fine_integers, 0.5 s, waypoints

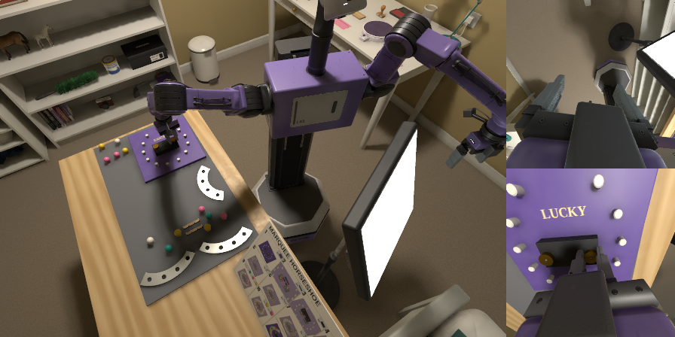R -80 -587 62, 0 0 -100, -40 92 0, 24. L 438 391 306, 0 0 -100, 0 -100 0, 94. Base. Camera 834 -356 1060, -56 8 -83, 19 98 -3
-7974,-58747,6228,6409,-30745,9,2365,43819,39056,30642,31413,1,4,9400,0,0,0

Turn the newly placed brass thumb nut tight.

-7962,-58763,6241,-12786,-28685,-10,2002,43845,39044,30643,31413,1,2,9400,2,1,-8
